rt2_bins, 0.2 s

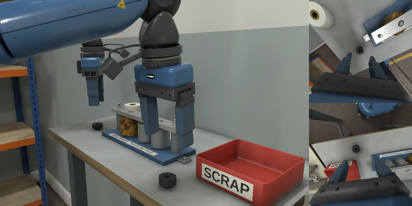R 363 -371 92, 13 2 -99, 9 100 3, 74. L 459 -14 93, 1 -1 -100, -74 -67 0, 52. Base. Camera 30 -657 239, 71 67 -21, 69 -73 -1

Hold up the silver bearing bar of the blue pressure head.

0 133 132 151 147 116 48 53 128 106 146 128 129 102 113 128 128 128
